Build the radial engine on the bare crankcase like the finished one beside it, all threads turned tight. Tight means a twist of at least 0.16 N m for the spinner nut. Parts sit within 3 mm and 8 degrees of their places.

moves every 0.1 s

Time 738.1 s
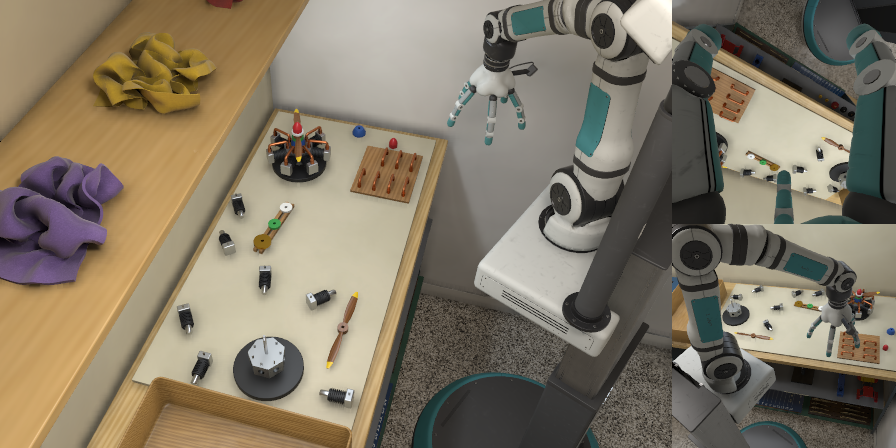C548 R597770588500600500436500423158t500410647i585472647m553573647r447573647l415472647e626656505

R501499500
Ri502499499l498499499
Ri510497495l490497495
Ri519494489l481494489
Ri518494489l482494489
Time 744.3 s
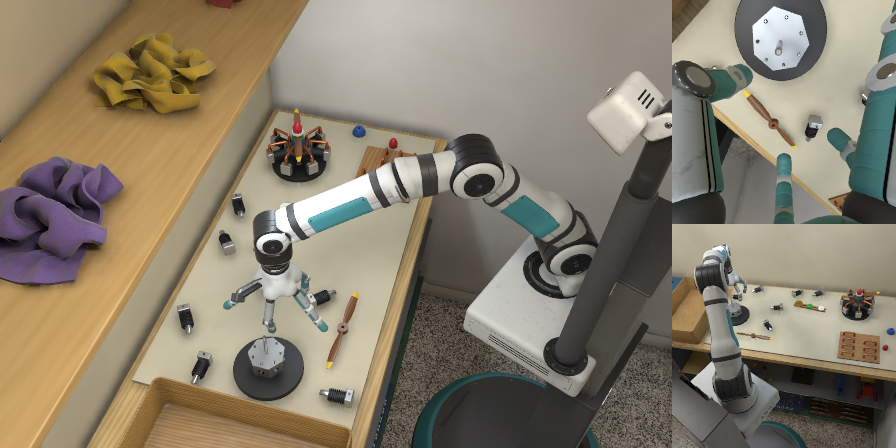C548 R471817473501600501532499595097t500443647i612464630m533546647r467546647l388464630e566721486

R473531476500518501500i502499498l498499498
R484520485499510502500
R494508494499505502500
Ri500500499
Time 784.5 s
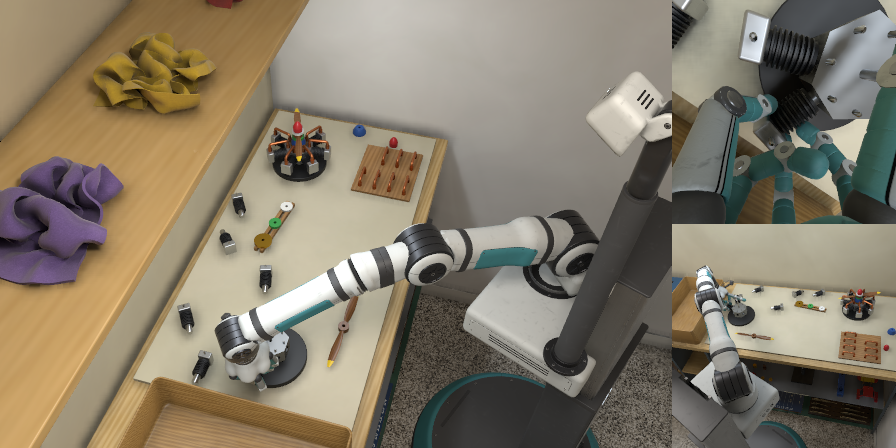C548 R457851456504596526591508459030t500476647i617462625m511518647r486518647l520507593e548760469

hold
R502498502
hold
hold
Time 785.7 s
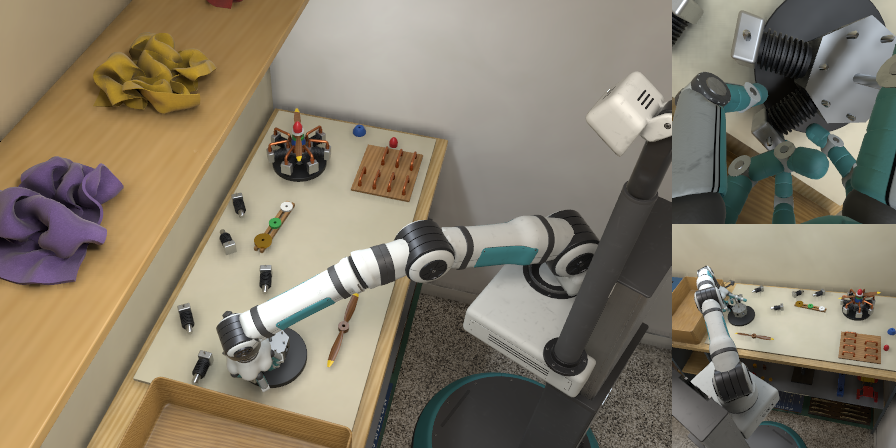C548 R457851457504596527591508459054t500463646i617462625m519528646r480527647l520507593e548759470

Rr500501500
Rt500501500
Rt500501500
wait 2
R502492500
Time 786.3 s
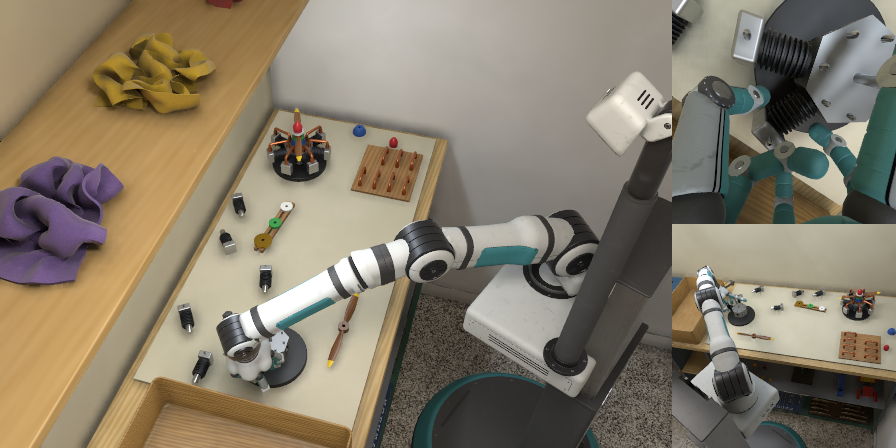C548 R457851457504596526591508459053t500465647i617462625m520528647r480528647l520507593e548759470

R502484500
R502472501
R503462501
R506456501
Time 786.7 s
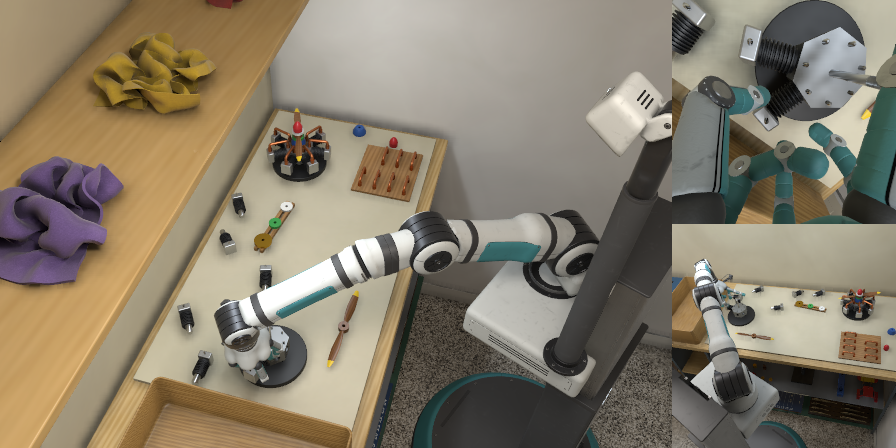C548 R458838457504596526591508459053t500465647i617462625m520528647r480528647l520507593e550753470

R510458501
R513468502
R513479502
R509490501
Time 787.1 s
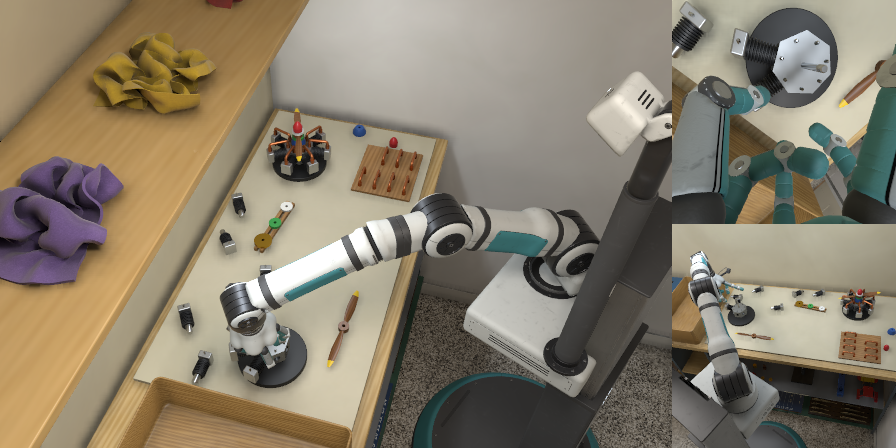C548 R462826458504596526591508459053t500465647i617462625m520528647r480528647l520507593e555742472

hold
hold
hold
B500500501
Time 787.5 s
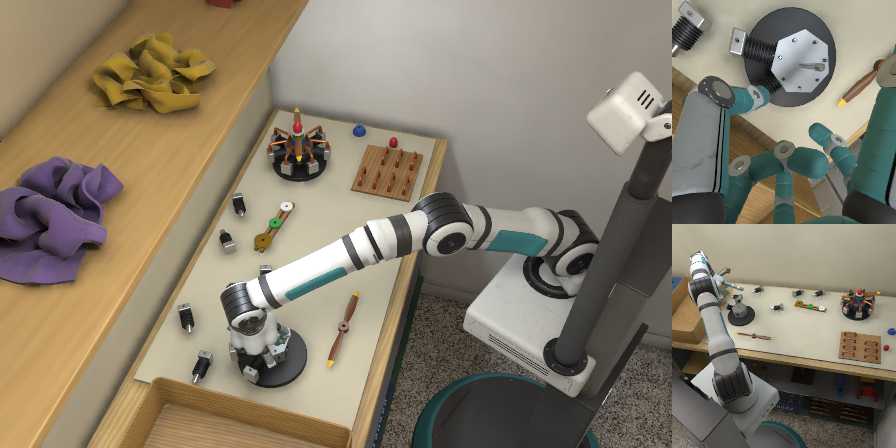C548 R462826458504596526591508459053t500465647i617462625m520528647r480528647l520507593e555741472

R502498501 B503501509
B508502523
B514504539
B518506552
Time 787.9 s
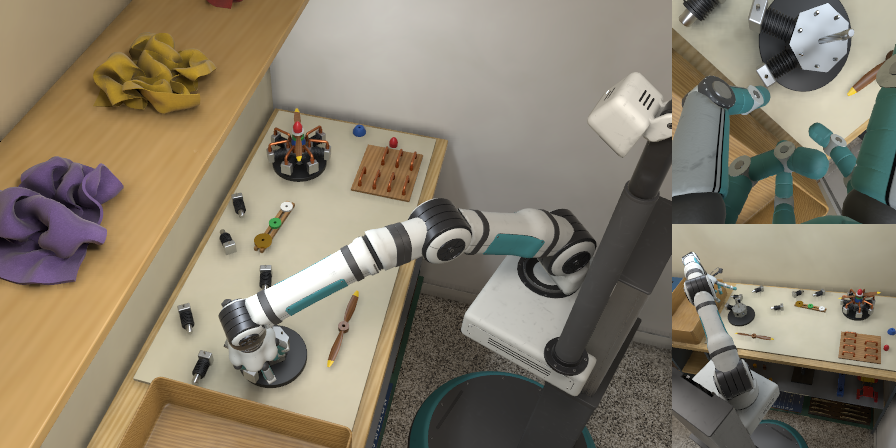C548 R462825445502596527594508466053t500465647i617462625m520528647r480528647l520507593e553741467

B521508562
B523508568
B523508569
B522508566
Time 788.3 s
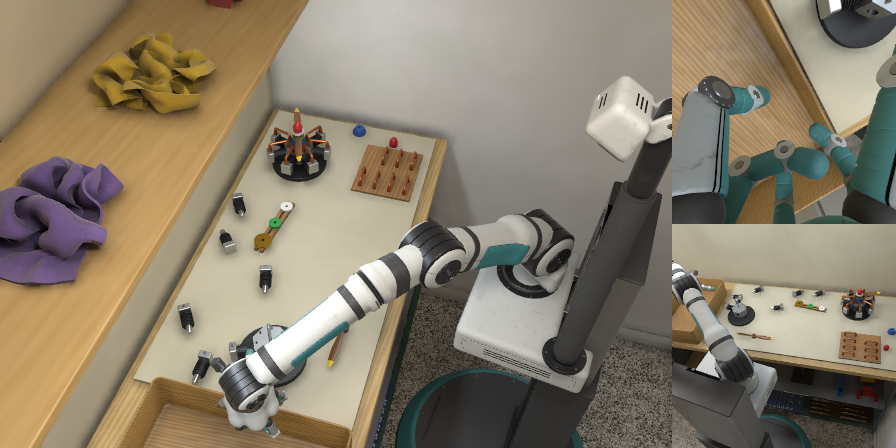C548 R463826412496596527599507486053t500465647i617462625m520528647r480528647l520507593e549741453

B519507559
B515505547
B511504532
B506502516
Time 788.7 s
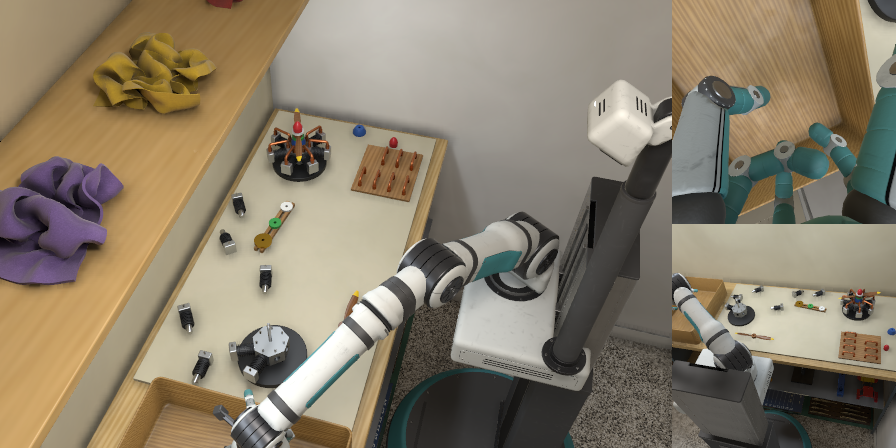C548 R468826392493596526600508499053t500465647i617462625m520528647r480528647l520507593e548741443

hold
hold
hold
R501499500
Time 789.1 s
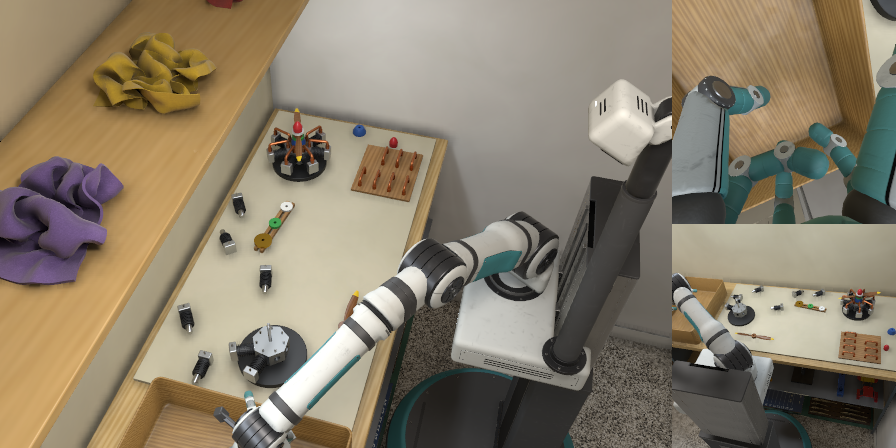C548 R468825392493596526600508499053t500465647i617462625m520528647r480528647l520507593e547741442

hold
hold
hold
R500498505499506502500
R497499510498513504500
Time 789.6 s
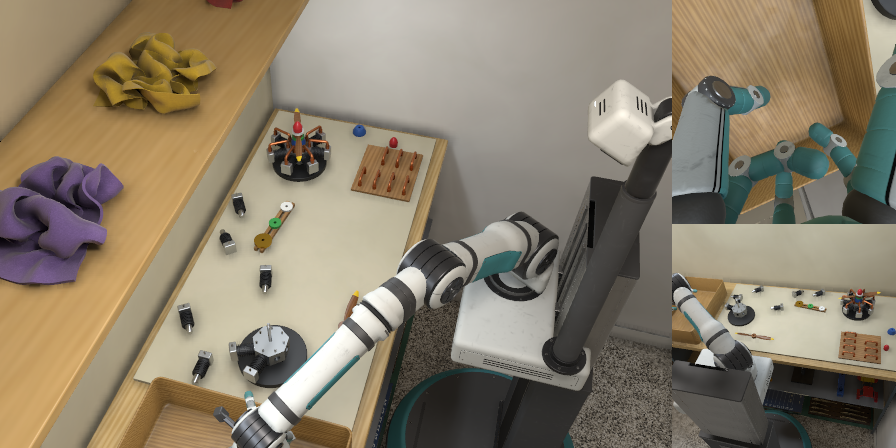C548 R468826393493596526600509495053t500465647i617462625m520528647r480528647l520507593e547741443

R492499518497524507500
R489499525496534509500
R487498529494541511500
R486498531494545511500
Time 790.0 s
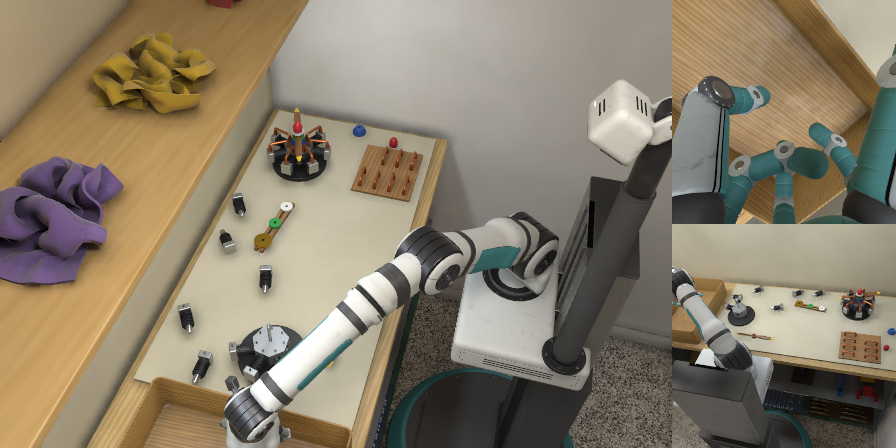C548 R463826402492597523585519450053t500465647i617462625m520528647r480528647l520507593e546737448

R485498532494547511500
R485499532494547511500
R485499533494547511500
R485498532493547510500
